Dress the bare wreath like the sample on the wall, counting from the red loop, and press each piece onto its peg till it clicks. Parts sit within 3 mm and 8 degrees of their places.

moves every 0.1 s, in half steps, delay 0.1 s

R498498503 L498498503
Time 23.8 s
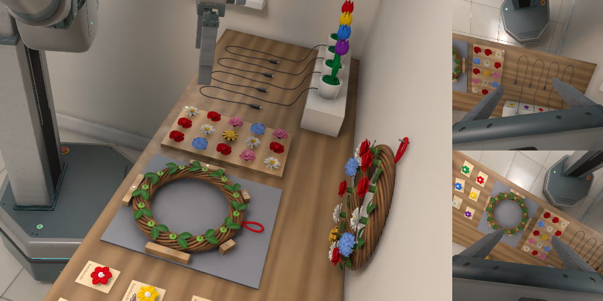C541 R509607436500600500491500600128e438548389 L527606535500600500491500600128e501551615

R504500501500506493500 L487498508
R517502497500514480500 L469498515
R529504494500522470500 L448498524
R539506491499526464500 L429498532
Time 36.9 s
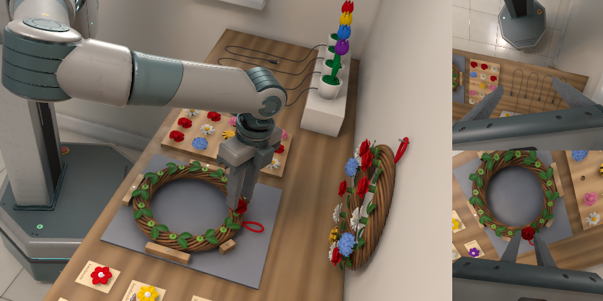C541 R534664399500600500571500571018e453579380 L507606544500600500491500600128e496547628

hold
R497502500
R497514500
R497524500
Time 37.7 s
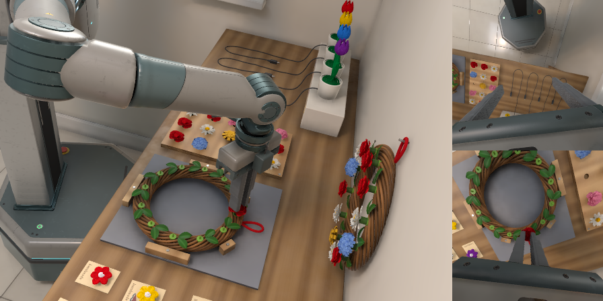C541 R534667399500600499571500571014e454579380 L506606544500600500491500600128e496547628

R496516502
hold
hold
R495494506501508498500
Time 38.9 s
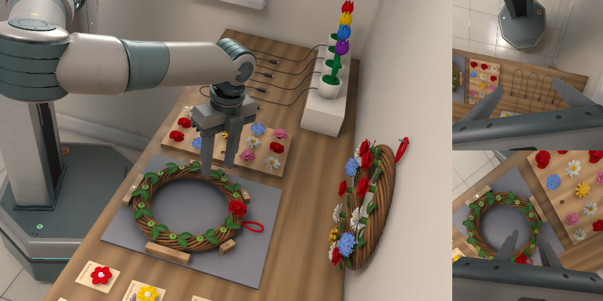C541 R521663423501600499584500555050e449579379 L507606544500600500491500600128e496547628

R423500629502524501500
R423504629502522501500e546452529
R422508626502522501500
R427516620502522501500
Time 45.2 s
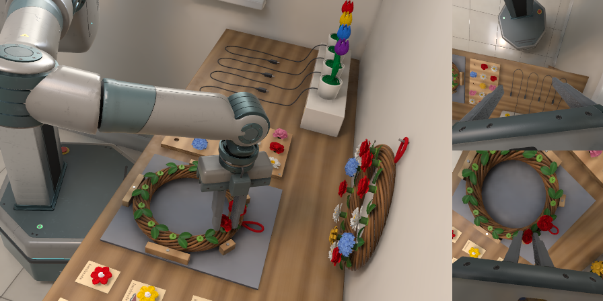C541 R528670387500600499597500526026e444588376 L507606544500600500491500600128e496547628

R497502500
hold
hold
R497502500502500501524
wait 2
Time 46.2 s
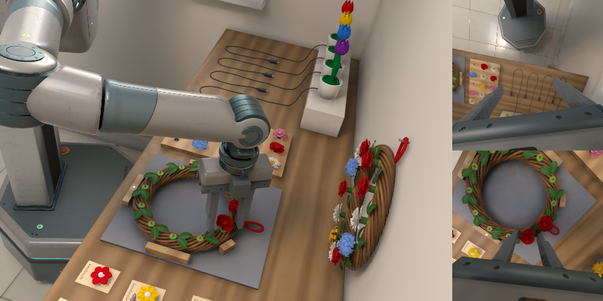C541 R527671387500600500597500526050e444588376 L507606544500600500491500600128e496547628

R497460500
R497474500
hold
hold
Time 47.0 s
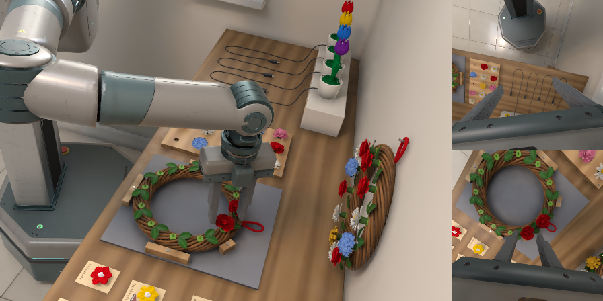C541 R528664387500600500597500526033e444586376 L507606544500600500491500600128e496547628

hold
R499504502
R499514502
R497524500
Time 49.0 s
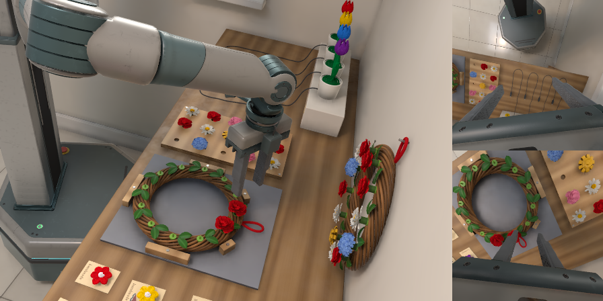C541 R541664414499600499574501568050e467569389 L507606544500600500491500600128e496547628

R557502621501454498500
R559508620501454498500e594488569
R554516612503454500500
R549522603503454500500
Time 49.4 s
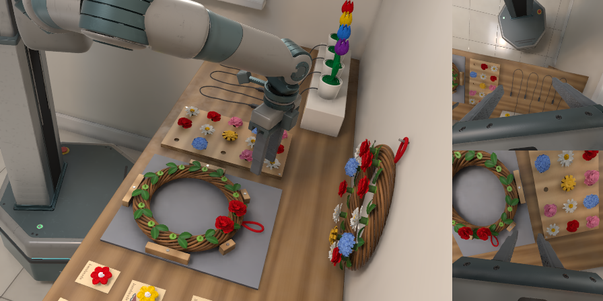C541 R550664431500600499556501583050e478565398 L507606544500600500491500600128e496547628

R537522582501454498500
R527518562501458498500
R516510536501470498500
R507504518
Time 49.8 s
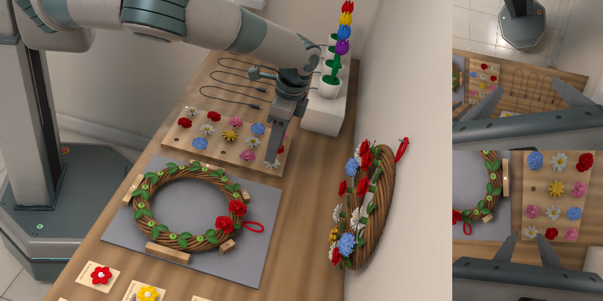C541 R557668445500600500533500594050e489566407 L507606544500600500491500600128e496547628

hold
hold
hold
R498516499
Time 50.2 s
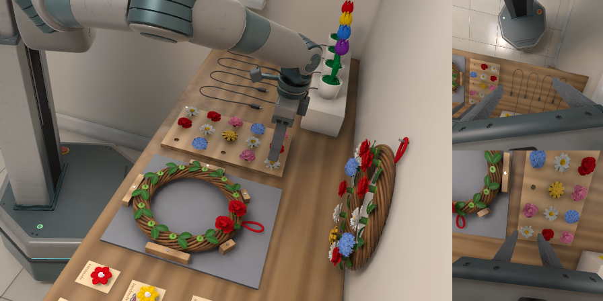C541 R558669447500600500526500597050e491566408 L507606544500600500491500600128e496547628

R500534497
R498548496
R498546499
R497538500
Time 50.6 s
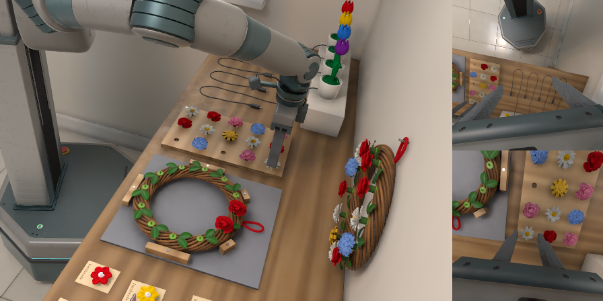C541 R558674447500600500526500596050e492568408 L507606544500600500491500600128e496547628

R499526502
hold
hold
hold
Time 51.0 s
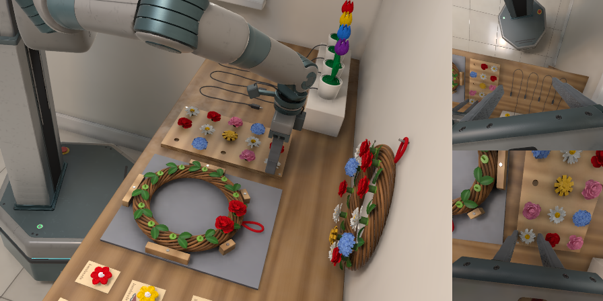C541 R558679447500600500526500596050e493570409 L507606544500600500491500600128e496547628

R497498500500500500474
hold
hold
hold
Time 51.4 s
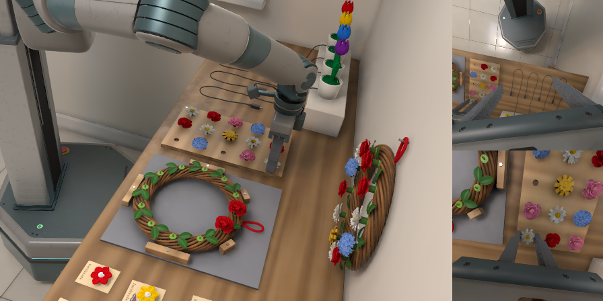C541 R558679447500600500526500596034e493571408 L507606544500600500491500600128e496547628

R499496502
R499482502
R497464500
R494436498
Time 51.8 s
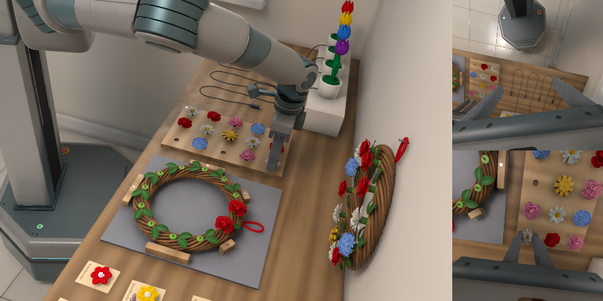C541 R558678446500600500526500596027e493570408 L507606544500600500491500600128e496547628

R488418489
R476414462e453478466
R458426435
R446450411
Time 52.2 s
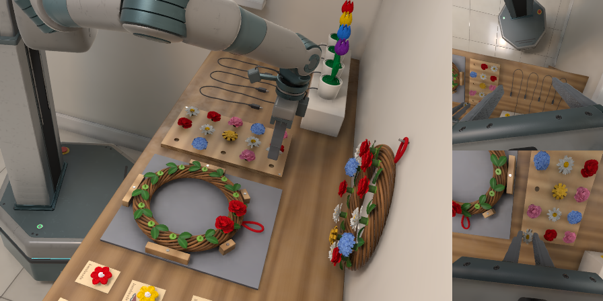C541 R555664441500600500526500596027e485565403 L507606545500600500491500600128e496547628

R440474396
R434490390
R433496389
R433498389
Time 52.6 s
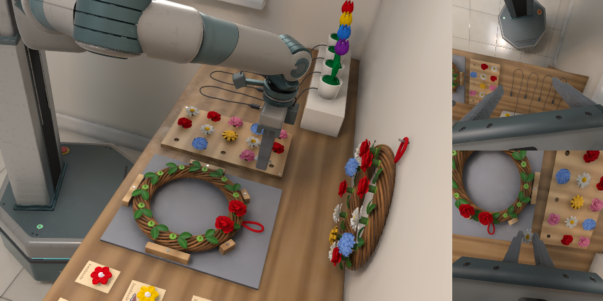C541 R547661426500600501526499596027e474568394 L507606544500600500491500600128e496547628

R433498389
R433498389
R431498388e410574447
R431498388
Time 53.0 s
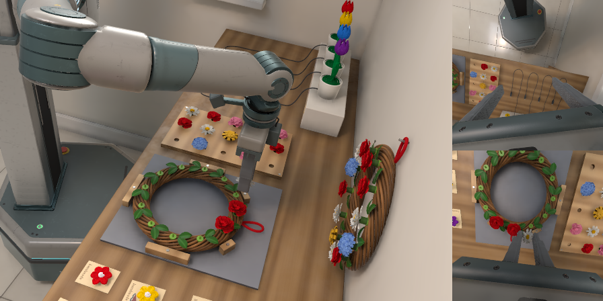C541 R536661407500600501526499597027e458576383 L507606544500600500491500600128e496547628

R433498389497500500500
R436498394
R442498403
R451498422
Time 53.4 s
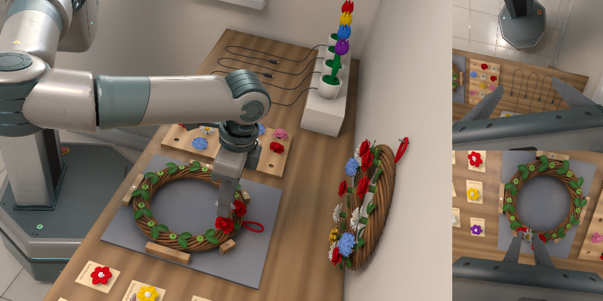C541 R526661389501600501526499597027e443591375 L507606544500600500491500600128e496547628

R464498441
R476496465
hold
hold
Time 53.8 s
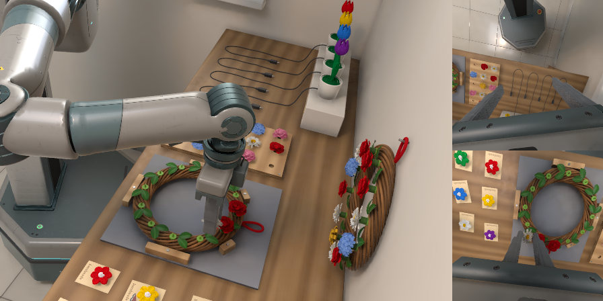C541 R520662380500600500526500597027e436604373 L507606544500600500491500600128e496547628

hold
hold
hold
R481516506
R467534511
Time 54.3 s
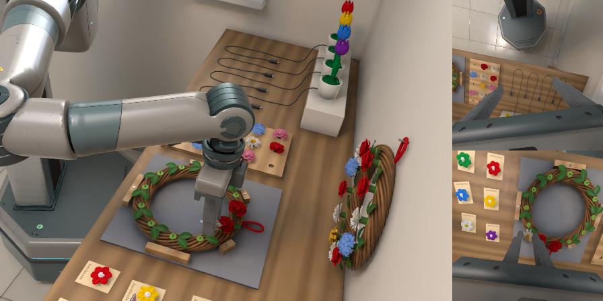C541 R520662380500600500526500597027e435605373 L507606544500600500491500600128e496547628

R469542512
R480536507
R492528504
R495522504
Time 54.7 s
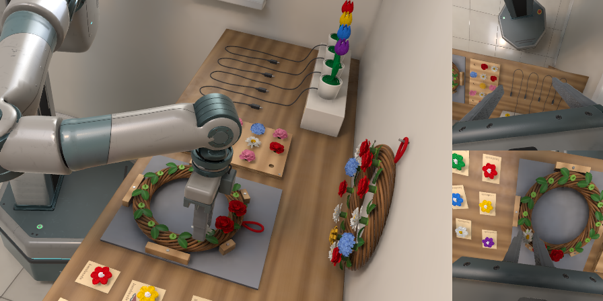C541 R516668381500600500526500597027e432613373 L507606544500600500491500600128e496547628

R498514503
hold
hold
hold
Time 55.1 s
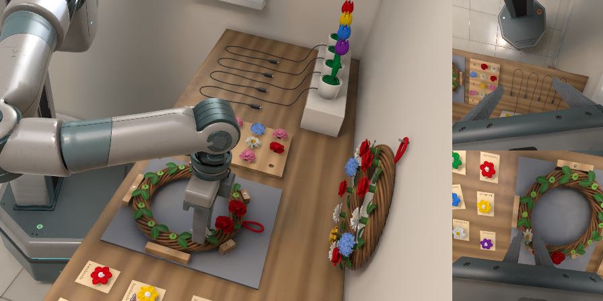C541 R516670381500600500526500597027e432614373 L507606544500600500491500600128e496547628

hold
R496502502500500500523
hold
hold
hold
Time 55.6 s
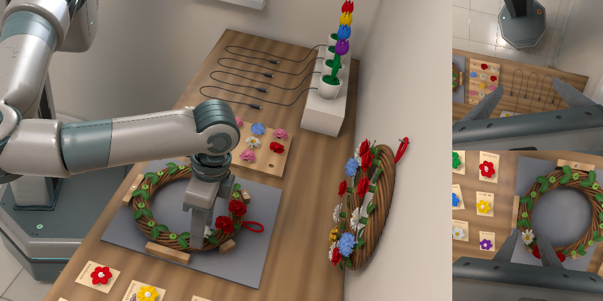C541 R516671381500600500526500597050e432614373 L507606544500600500491500600128e496547628

R497486500
R499470502
R499460502
R499462502
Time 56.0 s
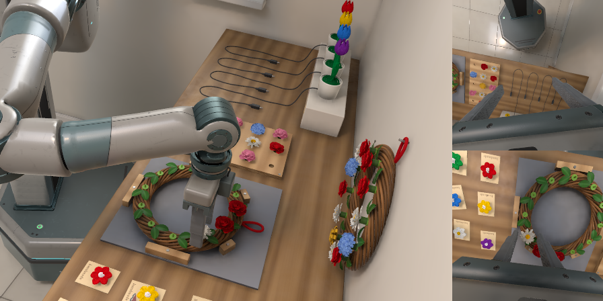C541 R516669381500600500526500597050e432614373 L507606544500600500491500600128e496547628

R496474502
hold
hold
hold
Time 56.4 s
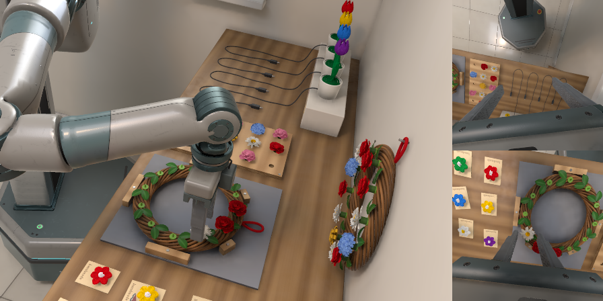C541 R516665381500600500526500597050e432613373 L507606544500600500491500600128e496547628

R499498502500500500464
hold
hold
hold
R497502500
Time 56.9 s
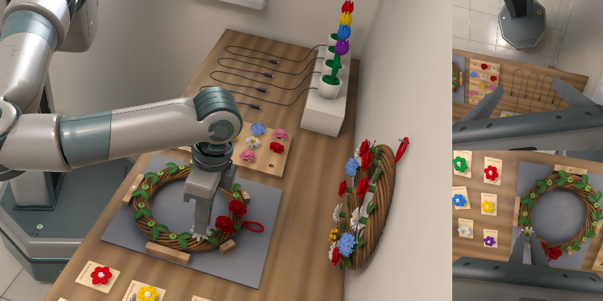C541 R516665381500600500526500597014e432613373 L507606544500600500491500600128e496547628

R497514500
R496524502
R496530502
R496526502
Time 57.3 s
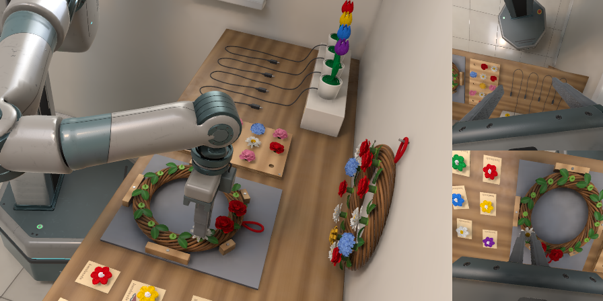C541 R516667381501600499526501597014e432614373 L507606544500600500491500600128e496547628

R496524502
hold
hold
hold
R496494505
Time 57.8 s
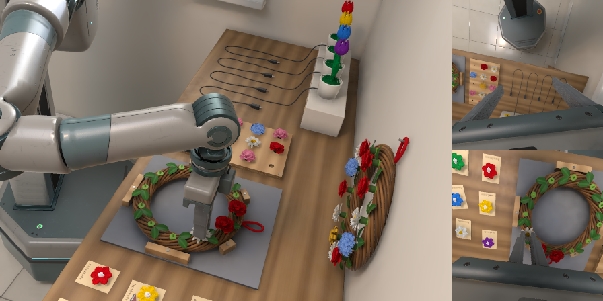C541 R516668381501600499526501597014e432614373 L506606545500600500491500600128e496547628

R497476515502500501536
R495466548
R493464584
R490474615
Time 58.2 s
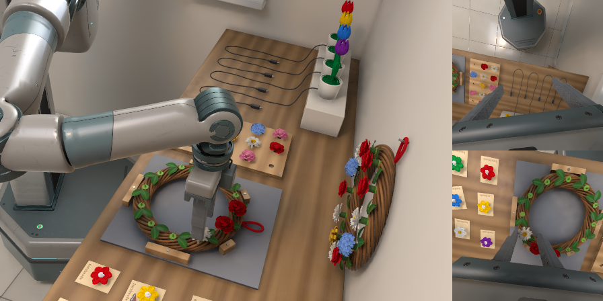C541 R516665385500600500526500597050e433613373 L507606544500600500491500600128e496547628

R490486629
R491496635
R490500636e540410507
R488500638e548398513
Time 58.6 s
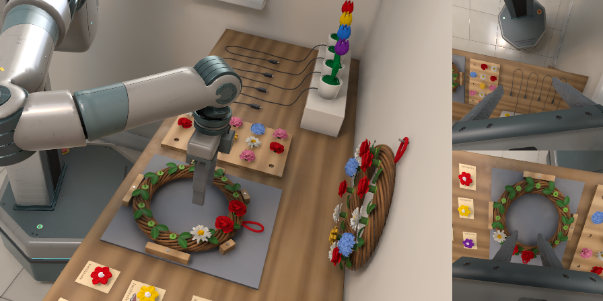C541 R515663405500600499526501597050e436604373 L507606544500600500491500600128e496547628

R488500638e559396521
R490500639e572392530
R490502639
R492504640
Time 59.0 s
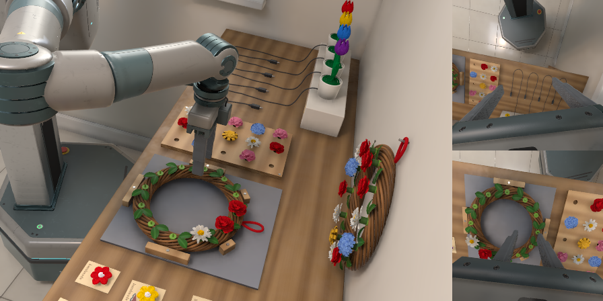C541 R513664427500600498526501597050e445587376 L507606544500600500491500600128e496547628

R491508637
R491514630
R491520617
R492522596
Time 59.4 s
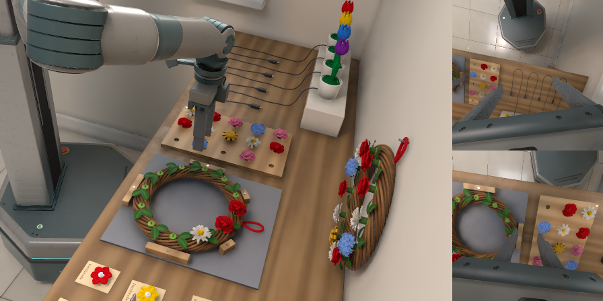C541 R512666450500600499526501596050e464568388 L507606544500600500491500600128e496547628

R495520571
R497514545
hold
hold
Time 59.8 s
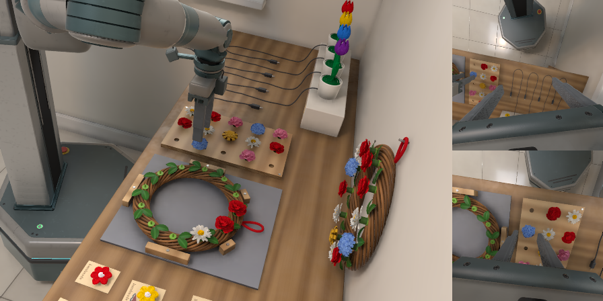C541 R512669459500600499526501596050e472564394 L507606544500600500491500600128e496547628

hold
hold
hold
R497516500
R498534499e516522499
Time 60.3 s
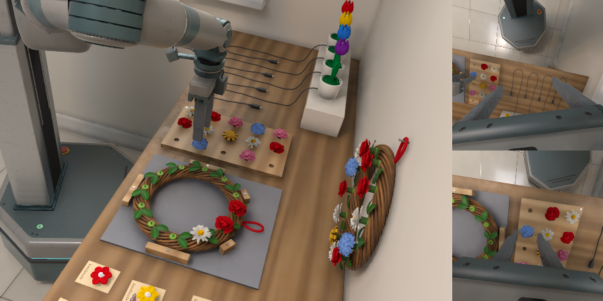C541 R512669460500600500526500597050e472564394 L507606544500600500491500600128e496547628

R498546499
R499546502
R499538502
R499526502
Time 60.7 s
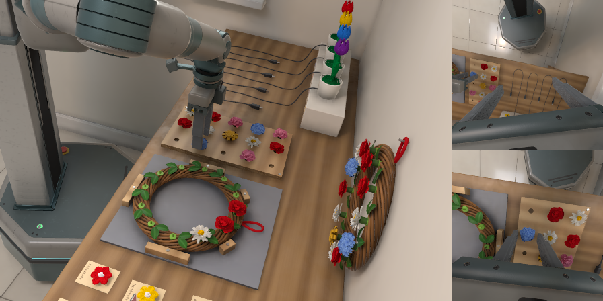C541 R512676459500600500526500597050e475567394 L507606544500600500491500600128e496547628

R497514500
hold
hold
R499498502500500500474
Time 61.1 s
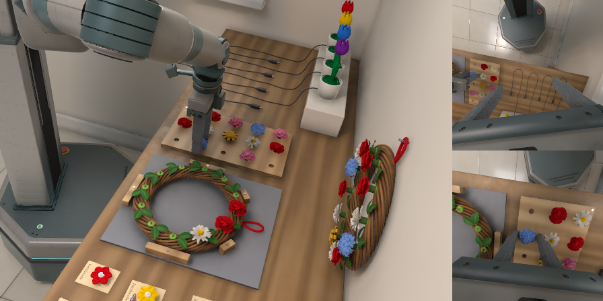C541 R512679459500600500526500597050e477569395 L507606544500600500491500600128e496547628

hold
hold
hold
R498494503
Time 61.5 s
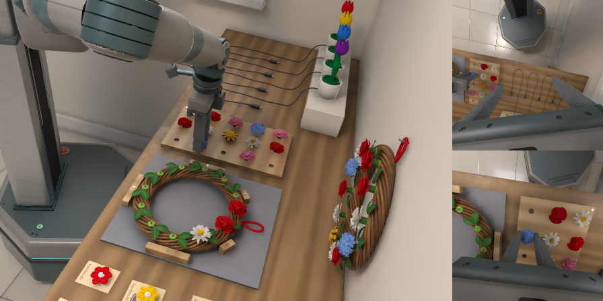C541 R512679459500600500526500597030e477569395 L507606544500600500491500600128e496547628

R496482502
R497464500
R498436493
R497418483
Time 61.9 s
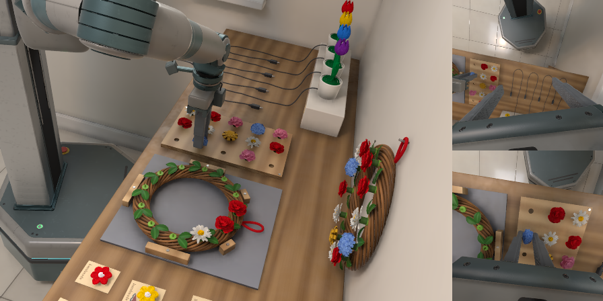C541 R512676459500600500526500597026e476568395 L507606544500600500491500600128e496547628

R494416454
R492428422e403530436
R489452393
R488476377
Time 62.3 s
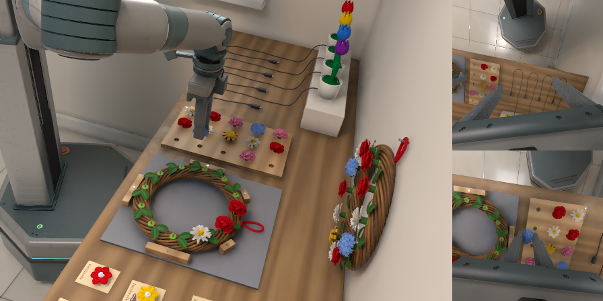C541 R511663451500600500526500597026e464567388 L507606545500600500491500600128e496547628

R487492369
R488498367
R489498366
R489500366
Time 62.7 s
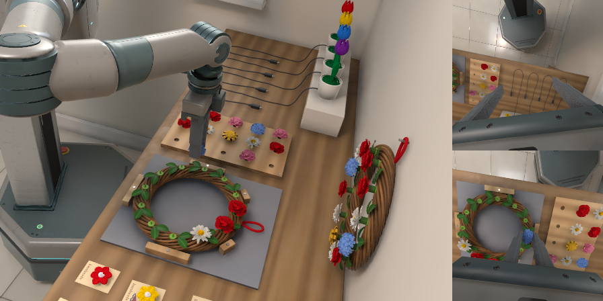C541 R510661429500600501526499597026e446584377 L507606544500600500491500600128e496547628

R488500365497500500500
R486502366e446642495
R485502365e456610502
R484502367e465566504
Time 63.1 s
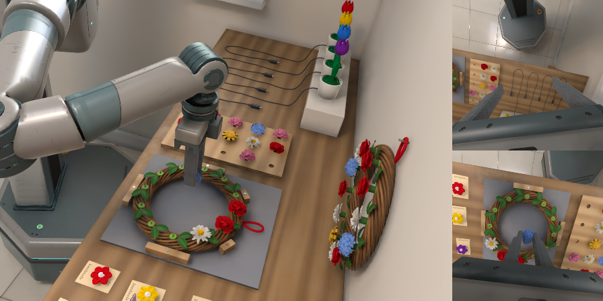C541 R509661408501600502525498597026e434611373 L507606544500600500491500600128e496547628

R485500372e464536501
R487498382e471510499
R489498403e481500499
R492498427
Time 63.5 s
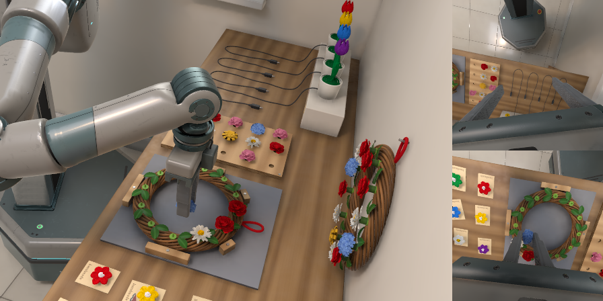C541 R507662386500600501526498597026e427620373 L507606544500600500491500600128e496547628

R495498456
R497496478
hold
hold
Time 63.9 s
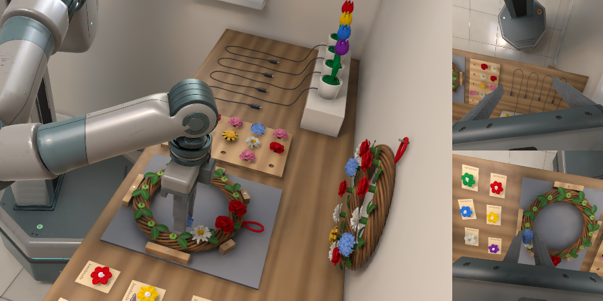C541 R507662380500600500526500597026e426621373 L507606544500600500491500600128e496547628

hold
hold
R482518507e483506500
R467534511e467512501
R467542511e464512501
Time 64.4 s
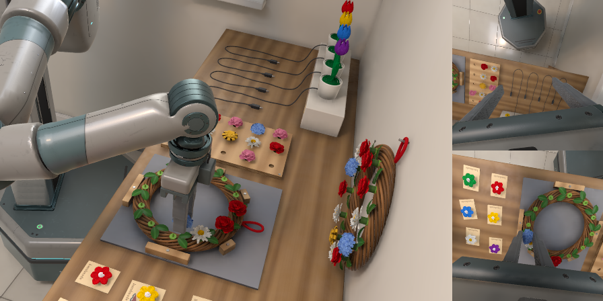C541 R506662380500600500526500597026e425621373 L507606544500600500491500600128e496547628

R480536507e473502500
R492528504
R496522502
R497514500
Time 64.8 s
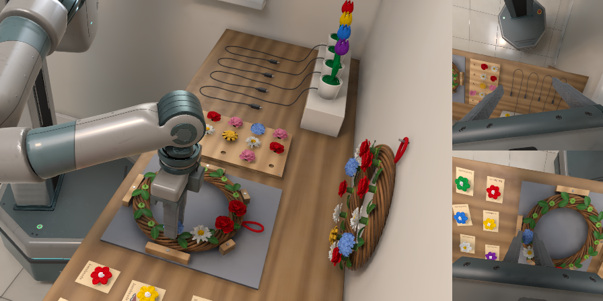C541 R502669381500600500526500597026e420622374 L507606544500600500491500600128e496547628

hold
hold
R499502502
hold
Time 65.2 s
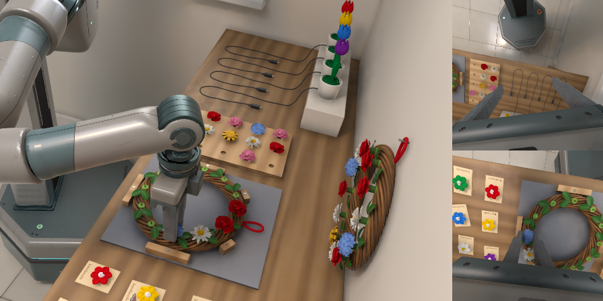C541 R502670381500600500526500597027e420623374 L507606544500600500491500600128e496547628

hold
R499502502500500500523
hold
hold
hold
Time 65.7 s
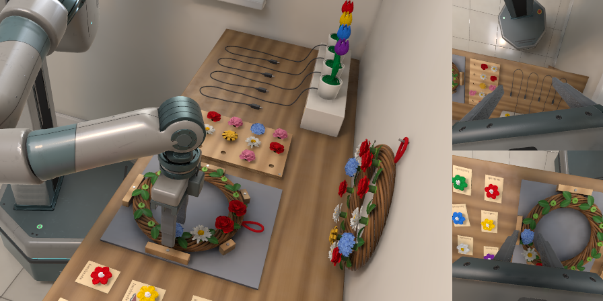C541 R502671381500600500526500597050e420623374 L507606544500600500491500600128e496547628

R496482502
R496460502
R499450502
R499456502
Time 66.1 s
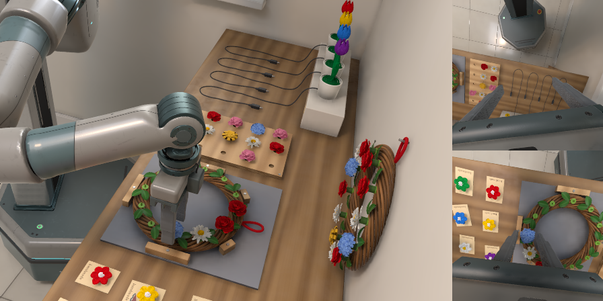C541 R502667381500600500526500597050e421622373 L507606544500600500491500600128e496547628

R499472502
hold
hold
hold
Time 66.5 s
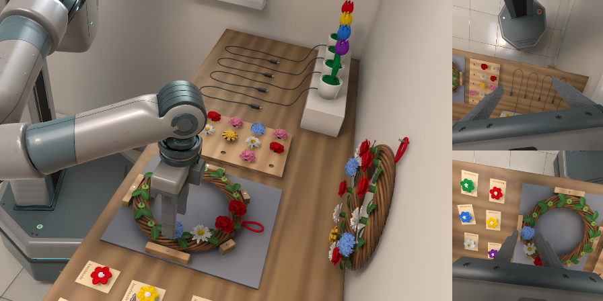C541 R502664381500600500526500597050e421621373 L507606544500600500491500600128e496547628

R499496502500500500464
hold
hold
hold
R498504503
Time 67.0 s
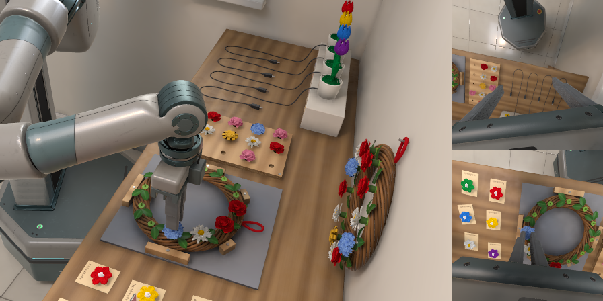C541 R502663381500600500526500597014e422621373 L507606544500600500491500600128e496547628

R498514503
R496526502
R497530500
R497526500
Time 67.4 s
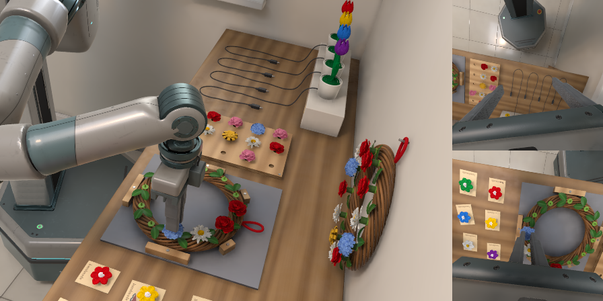C541 R502665381500600500526500597014e421621373 L507606544500600500491500600128e496547628

R497520500
R497518500
hold
hold
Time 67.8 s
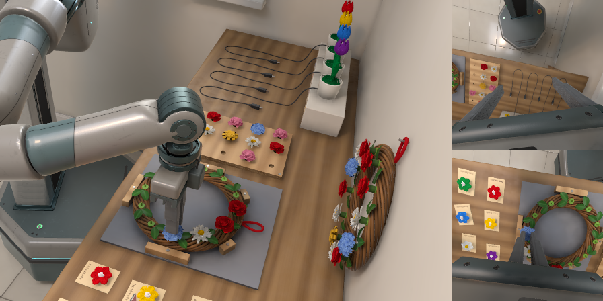C541 R502667381500600499526500597014e421622373 L506606545500600500491500600128e496547628

R497496508
R496478522502500501536
R496472559
R497472599
R494482630
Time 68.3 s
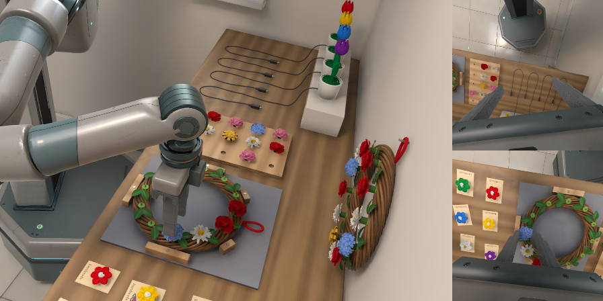C541 R503665384500600500526500597050e422621373 L507606544500600500491500600128e496547628

R493492641
R494498644
R495500645501500498500
R494500647
